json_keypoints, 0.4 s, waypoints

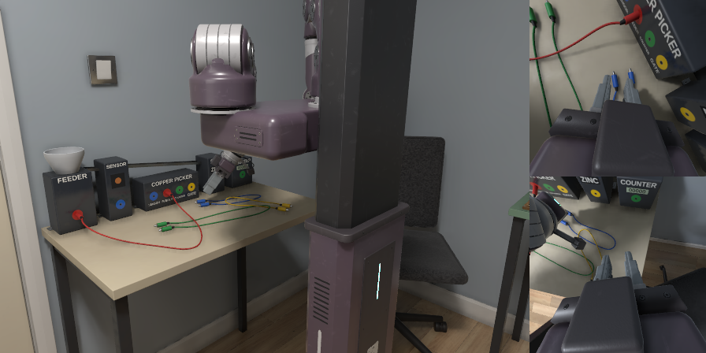R 382 -314 183, 54 20 -82, 35 -94 0, 26. L 483 -75 63, 35 48 -80, 80 -60 -1, 26. Base. Camera -561 684 455, 69 -68 -26, -70 -71 0
{"right": {"points": [317.9, -338.3, 281.1, 374.2, -292.7, 182.7, 390.2, -336.0, 182.7]}, "left": {"points": [441.6, -132.6, 158.9, 502.0, -88.3, 62.3, 464.9, -60.7, 62.8]}, "base": [0.0, 0.0, 0.000]}

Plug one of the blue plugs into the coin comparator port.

{"right": {"points": [317.1, -337.6, 281.1, 373.4, -292.0, 182.7, 389.4, -335.3, 182.6]}, "left": {"points": [443.0, -131.1, 146.9, 505.6, -88.2, 50.5, 464.2, -58.0, 50.7]}}
